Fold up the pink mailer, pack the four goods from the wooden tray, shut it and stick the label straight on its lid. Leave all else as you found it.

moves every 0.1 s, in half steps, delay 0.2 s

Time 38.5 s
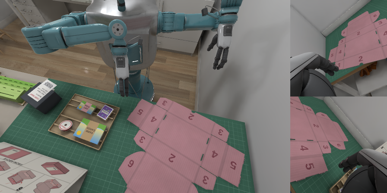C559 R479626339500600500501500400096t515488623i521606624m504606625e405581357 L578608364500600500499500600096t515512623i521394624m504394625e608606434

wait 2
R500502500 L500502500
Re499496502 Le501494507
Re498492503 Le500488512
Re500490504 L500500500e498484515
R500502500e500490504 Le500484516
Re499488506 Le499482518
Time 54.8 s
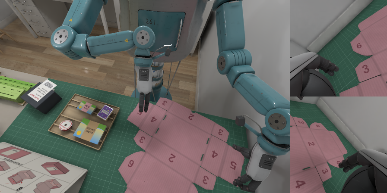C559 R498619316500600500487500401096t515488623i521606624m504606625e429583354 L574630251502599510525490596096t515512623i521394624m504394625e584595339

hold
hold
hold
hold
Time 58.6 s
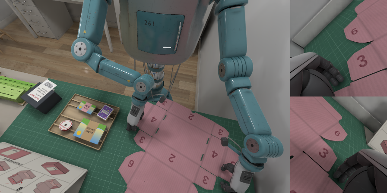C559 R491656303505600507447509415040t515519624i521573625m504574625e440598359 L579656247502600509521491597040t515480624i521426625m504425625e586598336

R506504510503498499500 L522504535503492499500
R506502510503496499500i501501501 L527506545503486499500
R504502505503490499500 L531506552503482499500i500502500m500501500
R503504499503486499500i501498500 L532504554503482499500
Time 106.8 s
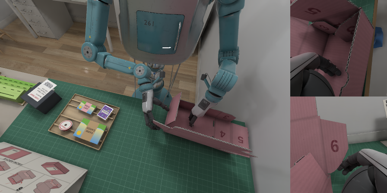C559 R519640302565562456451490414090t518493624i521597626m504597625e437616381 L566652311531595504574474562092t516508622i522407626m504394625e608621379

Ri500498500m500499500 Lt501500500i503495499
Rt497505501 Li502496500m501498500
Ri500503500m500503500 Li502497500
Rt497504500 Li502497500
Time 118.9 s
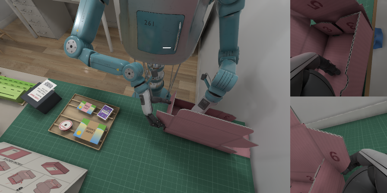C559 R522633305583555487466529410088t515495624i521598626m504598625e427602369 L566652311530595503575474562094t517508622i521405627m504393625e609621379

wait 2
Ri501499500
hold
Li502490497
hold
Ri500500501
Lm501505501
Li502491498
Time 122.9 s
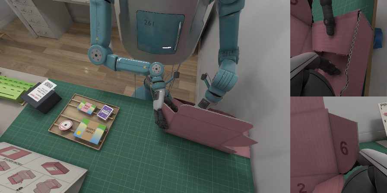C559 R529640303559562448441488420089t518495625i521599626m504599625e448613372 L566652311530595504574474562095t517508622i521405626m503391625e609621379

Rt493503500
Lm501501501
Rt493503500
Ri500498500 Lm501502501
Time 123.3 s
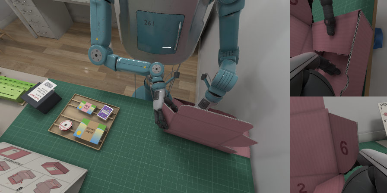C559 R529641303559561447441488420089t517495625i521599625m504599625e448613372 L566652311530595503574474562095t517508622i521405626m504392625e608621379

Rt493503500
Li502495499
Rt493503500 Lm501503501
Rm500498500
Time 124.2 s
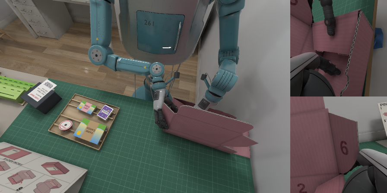C559 R530640303559561447441488420088t515495625i521598625m504598625e448613372 L566653311530595503574474562095t517508622i521405627m504392625e609621379

Lm502505501
hold
Li501495499
hold
hold
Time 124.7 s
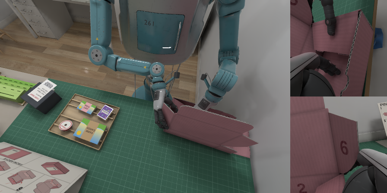C559 R530641302559561447441488420088t515495624i521598625m504598625e448614372 L566653311530595503574474562094t517508622i521405626m505395625e608621379

hold
Rt493504501i500499501 Li502495499m500502501
hold
Ri500498501m500498501
Lm500501500
hold
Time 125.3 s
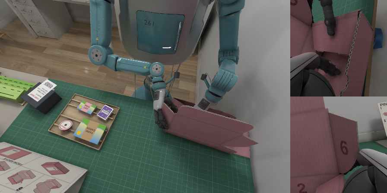C559 R529640303559561447441488420088t515496625i521598626m504598626e448613372 L566653311530595504574474562094t517508622i520405626m504395625e608621379

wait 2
Li502496499
Rt493503499 Lm500500501
hold
Rm500499499 Li502497500m500499501
hold
Rt494503500i499498500 Li502498500
Lm499498500
hold
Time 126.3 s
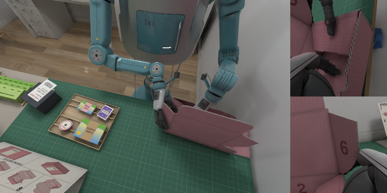C559 R530641303559561447441488420088t515495624i521598625m504599625e448613372 L566653311530595503575474562093t517508622i520405626m504395626e608621379

R498508499502504501500 Li503498500
R492512502506518494500i500498500
R484514507510530487500 Lm499497500
R481514510513538484500i501499500
R482510515515538490500t498506500m500495500e536516518 Lm499497500
R493504526519530504500t500511502i500493501m500496501e540506506
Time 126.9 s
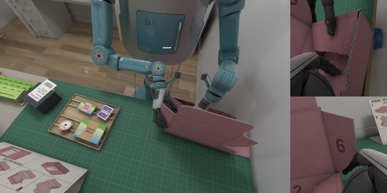C559 R527642304554560441426499432086t514496624i521596625m504598625e453617376 L566653311530595503575474561093t517508622i520405626m504395625e608621379

R503496531522516519500t501525501i499484501m500492500e540498495 Lm499496500
R511490525519494531500t500535498i499477500m500489500
R513490514514478537500t498527496m500490499
R511492501507468536500t495484498i501512499m500504500
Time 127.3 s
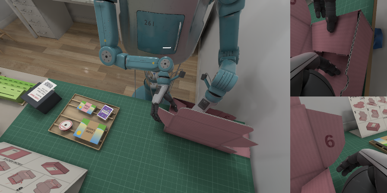C559 R527641310541572444419500441054t520516626i520581626m504588625e461617376 L566653311530595503575474562094t517508622i521405626m504394625e608621379

R511494497504464534500t492471499
R514494496505462532500t492466498
R515496494506460531500t492477496e485474466
R513498493512460527500t492485497e483470465 Lm501499500
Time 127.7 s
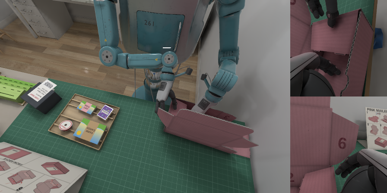C559 R530638311534583456438485423075t519502624i521591625m504592625e460613370 L566652311530595503574474562095t517508622i521405627m503392625e608621379

R511502492520462522500t493492498e485470469 Li503497500m501500500
R509504491526464519500t492497499e489472471
R506508490530466517500t493502499e492472470 Li502498500
R506508490532466516500t493504500 Li502496499m501501500
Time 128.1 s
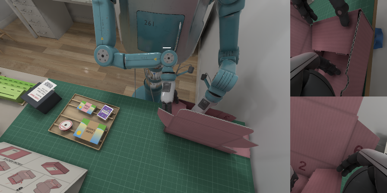C559 R532638311529593476463487408088t516489622i521592625m504592625e457607363 L566652311530595503574474562095t517508622i521405627m504392625e609621379

R506508490532466516500t494507500
R508512490532466516500t499508501 Li502494498
R508516493530464517500t504507502e507456467 Lm501501500
R504518497522462519500t505505502m499501502e501452466 Li503496499m501502500
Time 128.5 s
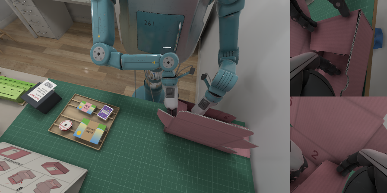C559 R533638310520598503486506401081t510496622i521592625m504592624e458600357 L566652311530595504574474562095t517508622i521405627m504392625e608621379

R499520502514458519500e496452470 Li502497500m501502501
R497522505510456519500e497458477
R497520505505456519500e500470484 Li502498500m500502501
R497518505505456519500m499499501e504480489 Lt499499501i502497500
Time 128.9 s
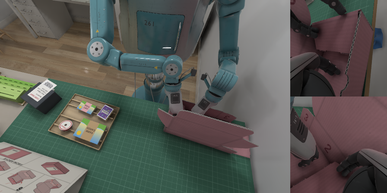C559 R533640311503599516515515402077t515501624i521592625m504594625e458590351 L566652311530595504574474562094t517508622i521405627m504393625e608621379

R499520506503456515500t500504500i500496500m500496500e502486492 Li502496500
R500522504495456509500t500510500i500495500m500490500 Li503495499
R501522503487458502500t500505500i500494500m500488500 Li503493498
R503522502484458496500t500505500i500494500 Lt499499500i503491497
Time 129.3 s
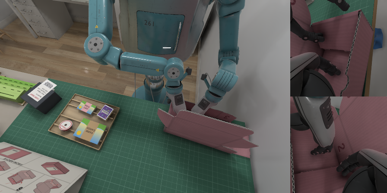C559 R533643312487598512543517411071t515505624i521589625m504593625e458587349 L566653311530595504574474562094t517509623i521406627m504393625e608621379

R503524502482458495500t500504500i500495500 Li503489496m500503501
R500524500483456497500i500495500m500495500 Li503487496
R495524497484456500500t500504500i500495500m500501500 Li503484495m500503502
R492524493484456505500t500504500i500495500 Li503483494
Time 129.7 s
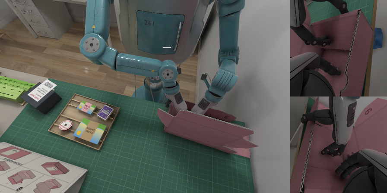C559 R534646313488599497566505425059t515510624i521583625m504585625e452588350 L566653311530595503574474562094t516508622i521406627m504393625e609621379

R491526495483456506500t500504500i500495500 Li503481493
R491524495478460511500t500504500i500501500 Li502486494m500504502
R491524495474466513500t500504500i500501500e492494498
R492522493469472515500t500504500e496500500 Li500494497
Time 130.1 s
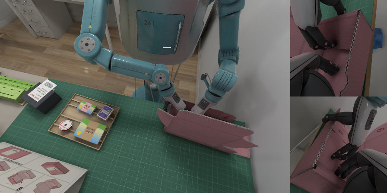C559 R532650311488597480586500450052t515515624i521578625m504586625e448588350 L566653311530595503575474561096t516508622i523392623m504394625e609621379

R492520493470478513500t500504500i500495500m500498500
R493512496475490511500t500504500i500494500 Li498502501
R495504497479498509500t500504500i500493500m500497500 Li498504502
R497500498480500507500t500504499i500494499m500496499 Li498504502
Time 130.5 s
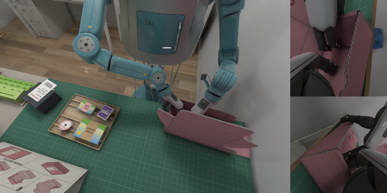C559 R531654310485589457594500467048t515519624i521579625m504585625e447589351 L566653311530595503575474561096t516508622i523389622m503394625e609621379

R496500495480500507500t500505499i500493499m500496499 Li499504501m501503502
R495502497483500506500t501506499i499492499m500496500
R497500498485500506500t501505499i499492499m500497500 Lm502502503
R497500496491500504500t500506499i500492499m500496500
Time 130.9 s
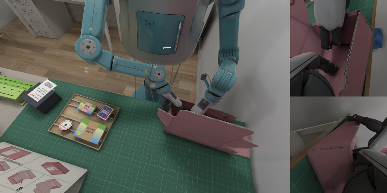C559 R530653309480580443595500467037t515526623i521574625m504580625e447592353 L566653311530595503575474561096t516508622i521398625m503394625e609621379

Rt500506499i500491499m500496500 Li501496499
Rt500506499i500490499m500496500 Lt501499500
Rt500506499i499489499m500496500
Rt500507498i499488498m500496499
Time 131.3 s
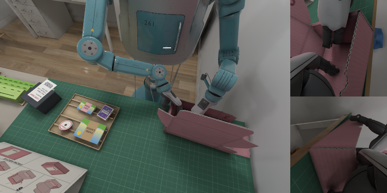C559 R530653309479577439595500468026t516532622i521572625m504575625e448593353 L566653311530595502575475561096t516508622i521396625m504394626e609621379

Rt501508498i499487497m500496499 Lm501501501
Rt501510497i500486496m500496499
Rt501511497i500485497
Rt501512497m500497500
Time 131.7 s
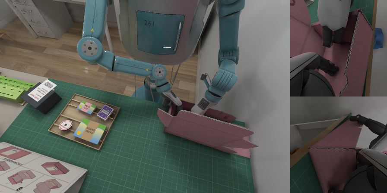C559 R530653309479577439595500468022t516534622i521570625m504571624e448593353 L566653311530595503575475561096t516508622i521395624m504394626e609621379

Rt501513496i499483496
Rt501515495i499482495m500497500
Rt501516494i499480494m500496499 Lm501501502
Rt502517494
Rt502518493i499479494 Lt499500500m501500502
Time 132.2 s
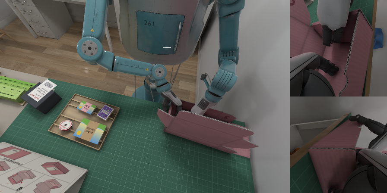C559 R530653309480577439595500468020t516534623i521570626m504568624e448593353 L566653311530595503575475561096t517508622i521395624m504394625e608621379

hold
Rt502520492i499479494
hold
Rt502522491i499477493m500496499
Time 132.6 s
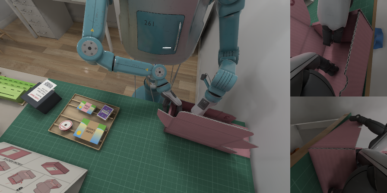C559 R530653309480577439595500468019t516535623i522569626m504567624e448593353 L566653311530595503575475561096t516508622i521395624m504394625e608621379

hold
Rt502523490i498476492m500495498
R499504497t502525490i498476492m501495499
Rt503526489i499477492m501495499 Lm502499501
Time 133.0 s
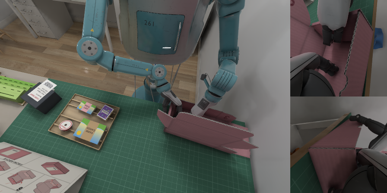C559 R529653309479577439595500468016t516535622i522567626m504565623e448593353 L566653311530595503575475561096t516508622i521395624m504394625e608621379

Rt504526488i500479492m500496499
R505500496500500500500t504527488i499481493m500495499
Rt504525488i499483493m500496499
hold
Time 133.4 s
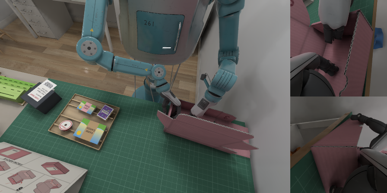C559 R528653309479577440594500467004t516540621i521559624m504561622e447593353 L566653311530595503575474562096t516508622i521395624m504394625e608621379

Lm502499501
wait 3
Li499499500
Lm502498501
hold
hold
R506504497
R506508497t502519492i498487495m500499499
R506512497t502514495i498490497m500501500 Lt501500500i501499500m502498502
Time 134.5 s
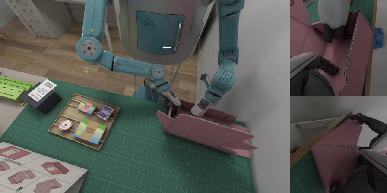C559 R528653309478576439594500467004t516540622i523558624m505560623e447593353 L566653311531595503574474562096t516508622i521395624m504394625e609621379

R506514497t502510496i498492497m500502500
R506516494t502508497i499494498m500502501
R506516494t503507498i500496498m500502501
R505514496t503506498i500498499m500502501 Lm502498501
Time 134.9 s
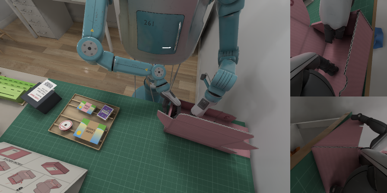C559 R529654309479576439594500467006t514538622i521558624m505562623e448594354 L566653311530595503574475562096t517508622i521394624m504394626e608621379

Rt503506499i500499500
Lt499500500
Rt503507498i500499500m500501500
Rt503508498
hold
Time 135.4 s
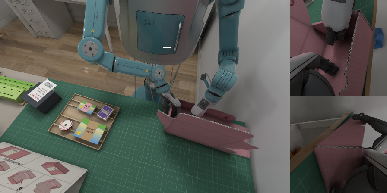C559 R529655309479577439594500467009t514537623i521558624m504564624e448594354 L566653311530595503574475562096t516508622i521394624m504394626e609621379

Rt503507498
hold
Lm502497500
hold
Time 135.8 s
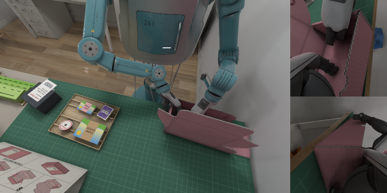C559 R529655309479577440594500467009t515537623i521558624m504564624e448594354 L566653311530595503574475562096t516508622i521394624m504394625e609621379

Lt500499500
Rm500500501
hold
hold
Ri500499500 Li499500500
Lm502498501
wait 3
Li500501500m502498502
Rt504507498 Lt499500500
hold
Li501500500
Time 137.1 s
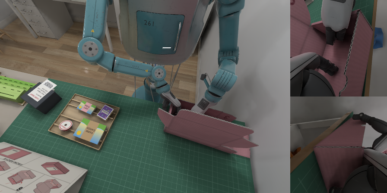C559 R529655309479577440594500467009t515537623i521558625m504564625e448594354 L566653311530595503574474562096t516508622i521395624m504394625e608621379

hold
Lm502497501
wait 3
Li500499500
Rt503508497
hold
Li500501500
Rt503507498
Lm503496500
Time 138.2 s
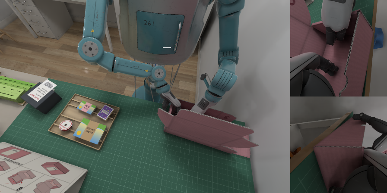C559 R529655309479577440594500467009t515537623i521558625m504564625e448594354 L566653311530595503574475562096t516508622i521394624m504394625e609621379

hold
Rt503508498
hold
Lm502497501
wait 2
Ri500499500 Li499501500
hold
Li499502500
Lt500499500i500504501
Li500506502
Li500508503
Li500508503
Li500508502
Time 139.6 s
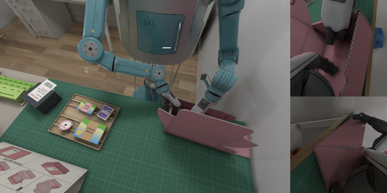C559 R529655309479577440594500467009t515538623i521558625m504564625e448594354 L566653311530595503574475562096t516507622i521396624m504394625e609621379

hold
Lm502496500
Re498522515 Li501506501m502495500
Re496548537 Li501507501
